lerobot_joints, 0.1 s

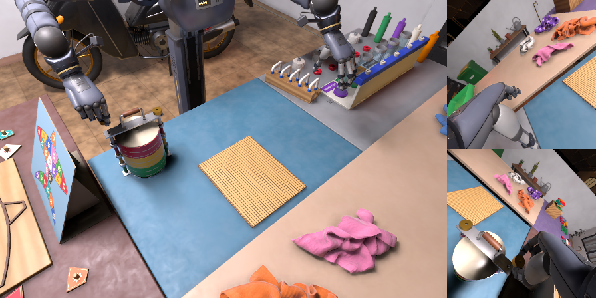R joints 74 110 -79 109 101 -48 -12, 391 -533 270, -1 0 -100, 99 15 -1, 13, tips 15 27 124, 15 66 125, 7 45 62, -10 43 55, -22 42 51. L joints 68 29 -56 95 41 -91 50, 629 126 293, 0 0 -100, -100 0 0, 96, tips 15 12 123, 21 -106 124, 4 -106 125, -13 -107 122, -28 -104 102. Torso joints 718. Base. Camera 1056 -576 818, -53 37 -76, 56 83 1
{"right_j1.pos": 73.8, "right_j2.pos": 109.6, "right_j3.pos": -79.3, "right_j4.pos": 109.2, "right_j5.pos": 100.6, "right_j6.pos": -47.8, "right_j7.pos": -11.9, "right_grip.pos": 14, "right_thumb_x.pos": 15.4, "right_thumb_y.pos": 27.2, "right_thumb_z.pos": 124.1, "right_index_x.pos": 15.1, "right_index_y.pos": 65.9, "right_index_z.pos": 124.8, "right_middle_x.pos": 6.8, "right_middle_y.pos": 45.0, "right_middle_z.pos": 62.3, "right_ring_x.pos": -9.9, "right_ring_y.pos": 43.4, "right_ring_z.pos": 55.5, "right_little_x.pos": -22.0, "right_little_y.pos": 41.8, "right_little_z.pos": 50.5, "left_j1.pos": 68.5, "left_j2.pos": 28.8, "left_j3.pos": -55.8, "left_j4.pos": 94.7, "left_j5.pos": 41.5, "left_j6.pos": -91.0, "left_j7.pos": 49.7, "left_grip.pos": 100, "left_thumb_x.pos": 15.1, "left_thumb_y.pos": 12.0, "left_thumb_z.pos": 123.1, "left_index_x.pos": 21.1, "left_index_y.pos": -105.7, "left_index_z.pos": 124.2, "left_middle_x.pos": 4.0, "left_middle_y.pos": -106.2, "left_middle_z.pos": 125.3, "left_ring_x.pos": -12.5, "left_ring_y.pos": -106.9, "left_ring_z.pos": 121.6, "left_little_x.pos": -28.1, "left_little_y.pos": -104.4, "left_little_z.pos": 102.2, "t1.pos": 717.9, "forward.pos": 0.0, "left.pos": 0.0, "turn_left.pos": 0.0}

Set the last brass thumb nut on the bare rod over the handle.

{"right_j1.pos": 72.7, "right_j2.pos": 109.6, "right_j3.pos": -82.0, "right_j4.pos": 109.1, "right_j5.pos": 100.3, "right_j6.pos": -44.3, "right_j7.pos": -12.9, "right_grip.pos": 0, "right_thumb_x.pos": 16.1, "right_thumb_y.pos": 41.0, "right_thumb_z.pos": 120.1, "right_index_x.pos": 16.5, "right_index_y.pos": 53.3, "right_index_z.pos": 121.0, "right_middle_x.pos": 6.8, "right_middle_y.pos": 45.0, "right_middle_z.pos": 62.2, "right_ring_x.pos": -10.0, "right_ring_y.pos": 43.6, "right_ring_z.pos": 55.3, "right_little_x.pos": -21.7, "right_little_y.pos": 41.8, "right_little_z.pos": 50.5, "left_j1.pos": 68.4, "left_j2.pos": 28.8, "left_j3.pos": -55.8, "left_j4.pos": 94.8, "left_j5.pos": 41.5, "left_j6.pos": -91.0, "left_j7.pos": 49.7, "left_grip.pos": 100, "left_thumb_x.pos": 15.1, "left_thumb_y.pos": 12.0, "left_thumb_z.pos": 123.1, "left_index_x.pos": 21.1, "left_index_y.pos": -105.7, "left_index_z.pos": 124.2, "left_middle_x.pos": 4.0, "left_middle_y.pos": -106.2, "left_middle_z.pos": 125.3, "left_ring_x.pos": -12.5, "left_ring_y.pos": -106.9, "left_ring_z.pos": 121.6, "left_little_x.pos": -28.1, "left_little_y.pos": -104.4, "left_little_z.pos": 102.2, "t1.pos": 717.9, "forward.pos": 0.0, "left.pos": 0.0, "turn_left.pos": 0.0}
